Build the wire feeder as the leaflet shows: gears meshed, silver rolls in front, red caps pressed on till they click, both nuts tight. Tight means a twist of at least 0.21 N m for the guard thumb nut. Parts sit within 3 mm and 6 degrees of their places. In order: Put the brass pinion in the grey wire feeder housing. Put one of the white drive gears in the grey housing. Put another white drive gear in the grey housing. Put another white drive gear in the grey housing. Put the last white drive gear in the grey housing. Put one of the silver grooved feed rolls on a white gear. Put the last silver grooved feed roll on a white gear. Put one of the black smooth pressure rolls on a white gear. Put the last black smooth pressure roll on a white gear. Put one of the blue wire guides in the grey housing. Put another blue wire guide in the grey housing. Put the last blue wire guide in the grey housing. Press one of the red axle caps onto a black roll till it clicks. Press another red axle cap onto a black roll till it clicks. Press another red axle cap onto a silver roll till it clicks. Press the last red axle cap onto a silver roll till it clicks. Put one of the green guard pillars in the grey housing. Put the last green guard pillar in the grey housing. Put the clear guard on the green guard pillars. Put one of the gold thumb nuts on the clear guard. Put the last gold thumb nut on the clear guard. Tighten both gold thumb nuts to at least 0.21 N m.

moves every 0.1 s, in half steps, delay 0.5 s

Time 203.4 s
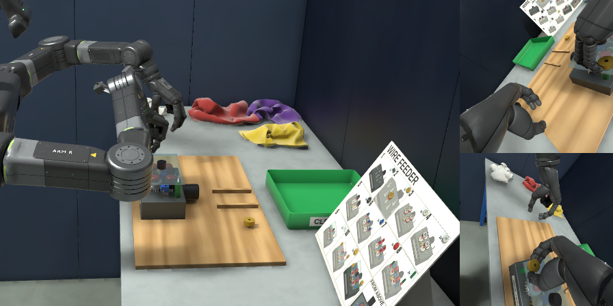C522 R455656639500600500555500584025t515527624i525567626m506567625r490543556l478542551e456630543 L464654684500600500404500529031t515476625i524430626m506430625r490460566l478461559e374617729

Rr500501503l500500503
Rr500500502l500500502
R501488496r500500502l500500502
R503470495l501499502
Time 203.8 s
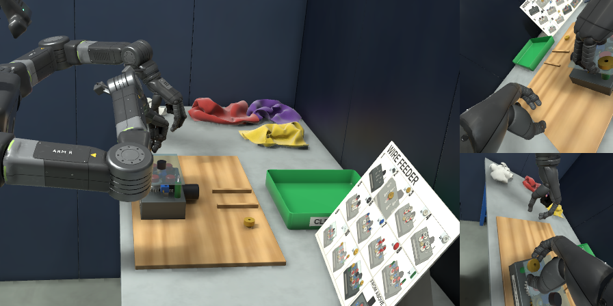C522 R455656639500600500555500584035t515522624i524573626m506572625r490541560l478540554e456630543 L464654684500600500404500529031t515476625i524430626m506430625r490460566l478461559e374617729

R520462484t500498500i500501500m500502500
R546470465r500499501
R572484448
R587492437
R591500436e495504446
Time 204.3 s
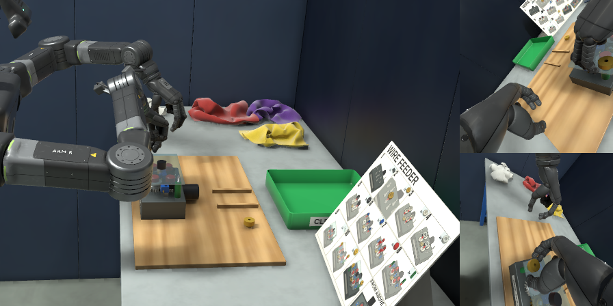C522 R455654639500600500554500584036t515521624i523572626m506572625r490541565l478540559e456628543 L464654684500600500404500529031t515476625i524430626m506430625r490460566l478461559e374617729

R592504434
R591508436
R591512436
R594516434
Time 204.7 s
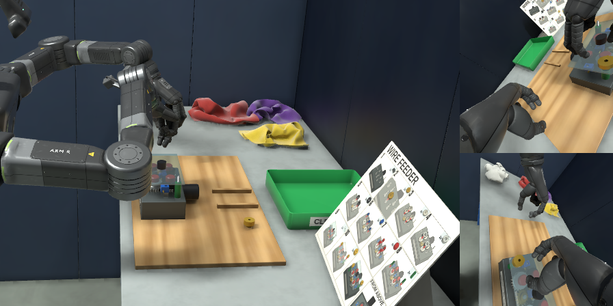C522 R466649632500600500555500584039t515520624i523573626m506574626r490540566l479539559e456628535 L464654684500600500404500529031t515476625i524430626m506430625r490460566l478461559e374617729

R592518434
R589522435
R589526437
R587534437
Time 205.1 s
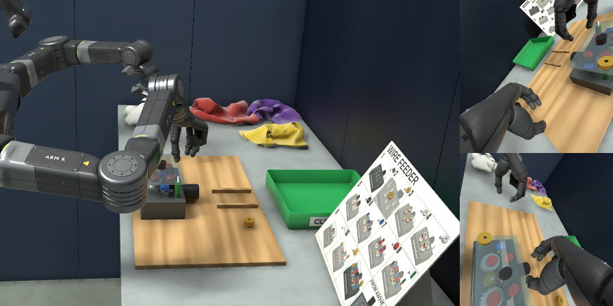C522 R485651619500600500554500584039t515520624i523573626m506574626r490540566l479539559e455630526 L464654684500600500404500529031t515476625i524430626m506430625r490460566l478461559e374617730

R582544440
R572550448
R555556461
R532552476e499514506
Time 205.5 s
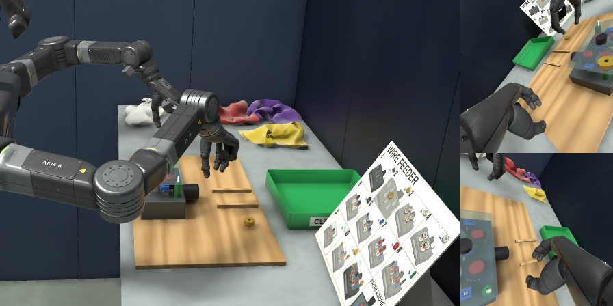C522 R505655607500600500554500584039t515520624i523573626m506574626r490540566l479539559e454632523 L464654684500600500404500529031t515476625i524430626m506430625r490460566l478461559e373617730

R513546488
R503530495
R498514498500502500500
R498502498
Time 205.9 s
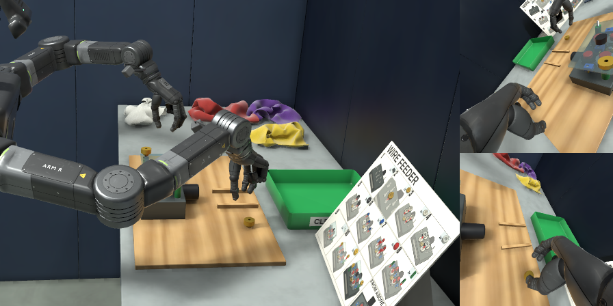C522 R522665596500600500554500584039t515520624i523573626m506574626r490540566l479539559e454636525 L464654684500600500404500529031t515476625i524430626m506430625r490460566l478461559e373617730

hold
hold
R498510500
R498522500
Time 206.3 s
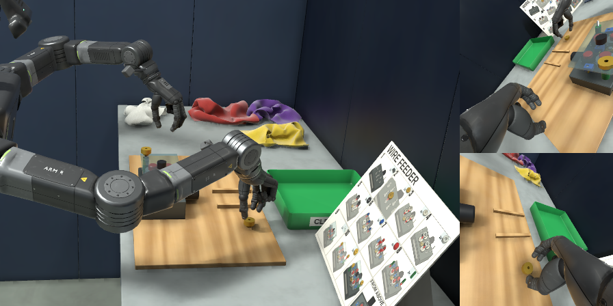C522 R525674594500600500554500584039t515520624i523573626m506574626r490540566l479539559e453638525 L464654684500600500404500529031t515476625i524430626m506430625r490460566l478461559e373617730

R498528500
R498526500
R498516500
hold
R498498498
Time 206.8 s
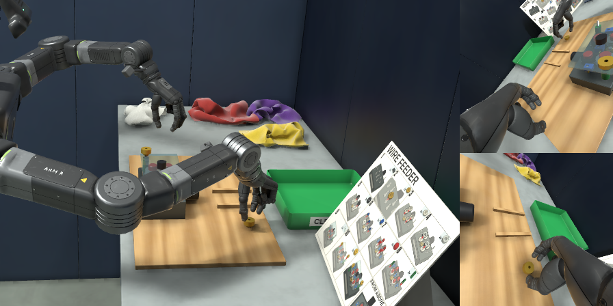C522 R525675594500600500555500583039t515520624i523573626m506574626r490540566l479539559e453639525 L464654684500600500404500529031t515476625i524430626m506430625r490460566l478461559e373617730

Rt500503500i500497500m500497500
Rt500505500i500494500m500495500
Rm500495500
Rt500504500i500494500m500494500
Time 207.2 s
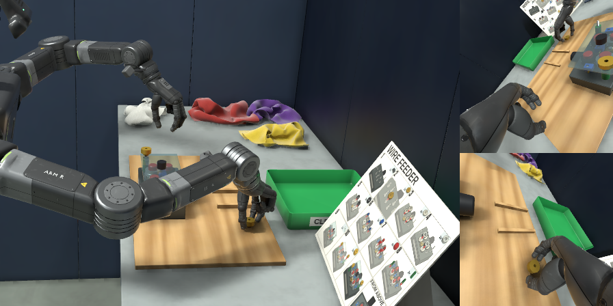C522 R525680594500600500555500583039t515520624i523573626m506574626r490540566l479539559e453641525 L464654684500600500404500529031t515476625i524430626m506430625r490460566l478461559e373617730

Rt500504500i500494500m500494500
Ri500494500m500494500
Rt500504500i500496500m500494500
Rt500499500i500499499m500494500
Rt500503499i500496499m500498499
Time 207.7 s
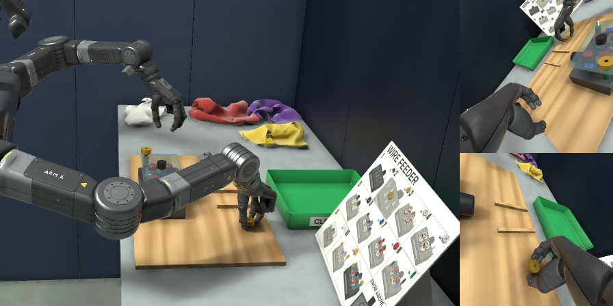C522 R525680594500600500555500583028t515525624i524567626m506568626r490540566l479539559e453641525 L464654684500600500404500529031t515476625i524430626m506430625r490460566l478461559e373617730

Rt501510498i499493498m500497498r500500498l500500499
R498494498t501515496i499492498m500496497r500500497l500500497
R497478497t501514497i499494498l501500497
R494460499t501514497i499493498m499495498r500500497
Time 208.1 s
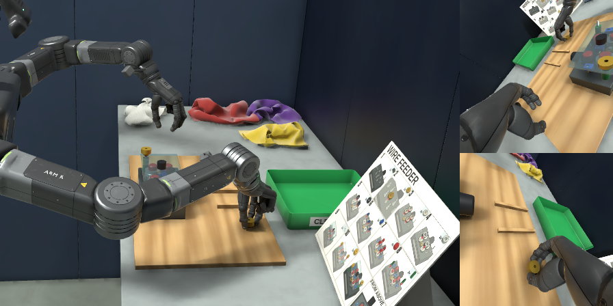C522 R525680594500600500555500583023t515525625i524564626m506562626r490540566l479539559e453641525 L464654684500600500404500529031t515476625i524430626m506430625r490460566l478461559e373617730

R487438501m499494498r500500497l501501497
R477426503
R459418508i498492498r500500497l500500498
R443420510t501515496i498491497r500501497l500500498
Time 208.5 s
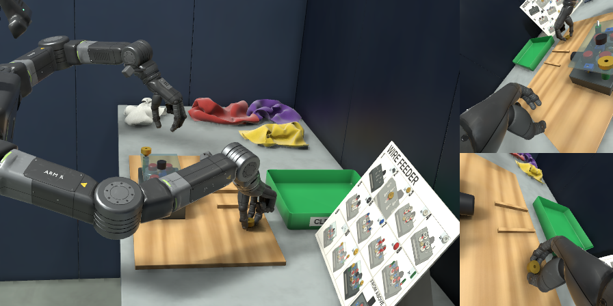C522 R525679594500600500555500583020t515527624i524562626m507562625r490540563l479539557e453641525 L464654684500600500404500529031t515476625i524430626m506430625r490460566l478461559e373617730

R428428513t501516495m500493497l500500498e495472468
R419440513t502518495i499490497r500501498l500501498e493476468
R411450516m500492497r500501498e492482470
R408458517l500501499e493488476
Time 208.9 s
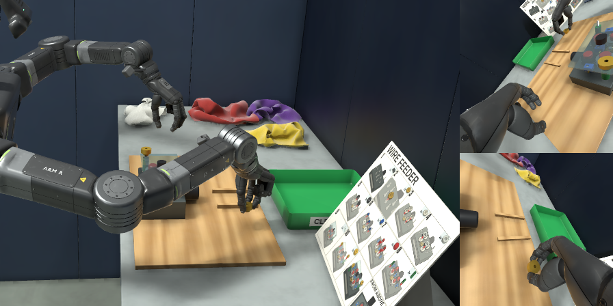C522 R520665595500600500555500583020t515527624i524563626m506562625r490540560l479540554e453635522 L464654684500600500404500529031t515476625i524430626m506430625r490460566l478461559e373617730

R404466518i498490497r499501499l500501499e494492480
R404474520e495492485
R415488517
R430498514r500501499l500501500
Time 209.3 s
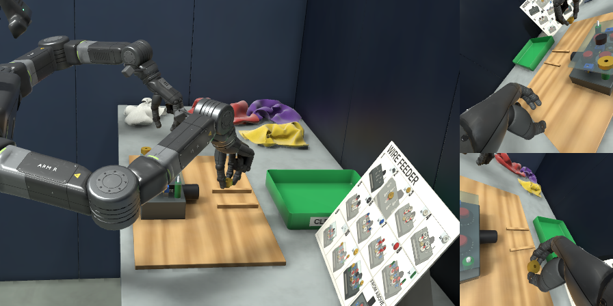C522 R504653598501600500555500583020t515527624i524562626m506562625r490541557l479540552e452631515 L464654684500600500404500529031t515476625i524430626m506430625r490460566l478461559e373617730

R453512508
R473520502
R490516500
hold
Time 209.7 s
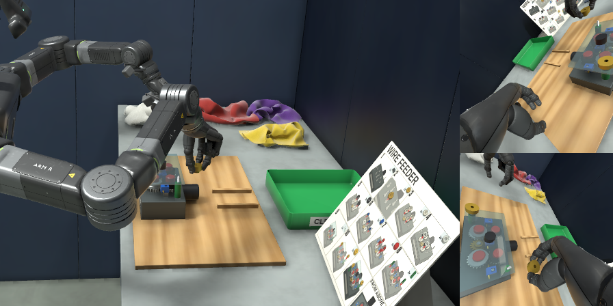C522 R486648602501600500555500583020t515527624i524562626m506562625r490542556l478541551e451629512 L464654684500600500404500529031t515476625i524430626m506430625r490460566l478461559e373617730

hold
hold
hold
hold
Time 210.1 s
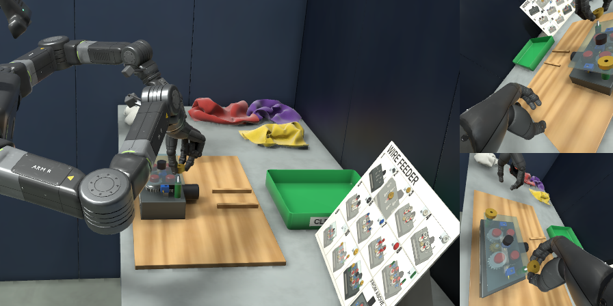C522 R479651603500600500555500583020t515527624i524562626m506561625r490543556l478542551e450631511 L464654684500600500404500529031t515476625i524430626m506430625r490460566l478461559e374617730

R498498498
R498502498
R498506498
R498508498
R498508498
R498508498
R498508498
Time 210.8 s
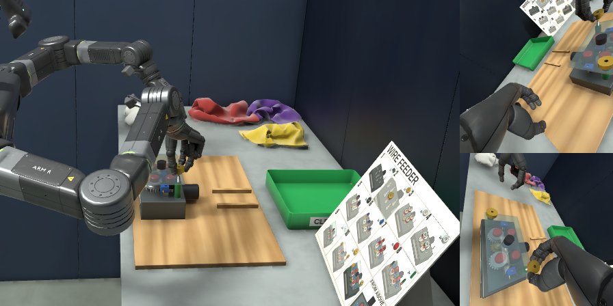C522 R479652603500600500555500583020t515527624i524562626m506561625r490543556l478542551e450631511 L464654684500600500404500529031t515476625i524430626m506430625r490460566l478461559e374617730

R498508498
R498508498
hold
hold
